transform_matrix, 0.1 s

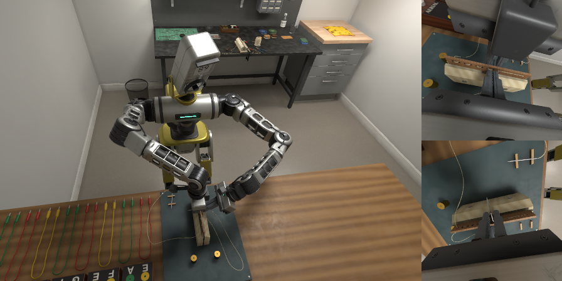R 486 -20 960, 0 -1 -100, -100 2 0, 11. L 487 18 956, -1 -76 -64, -100 2 0, 1. Base. Camera 915 -106 1808, -67 19 -72, 20 98 7
right matrix: -0.016 -1.000 0.002 0.486 -1.000 0.016 -0.006 -0.020 0.006 -0.002 -1.000 0.960; gripper: 0.011
left matrix: -0.009 -1.000 -0.014 0.487 -0.644 0.017 -0.765 0.018 0.765 0.002 -0.644 0.956; gripper: 0.001
base: 0.000 0.000 0.000

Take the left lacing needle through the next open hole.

right matrix: -0.016 -1.000 0.002 0.486 -1.000 0.016 -0.004 -0.020 0.004 -0.002 -1.000 0.960; gripper: 0.000
left matrix: -0.009 -1.000 -0.015 0.487 -0.645 0.017 -0.764 0.018 0.764 0.002 -0.645 0.956; gripper: 0.000
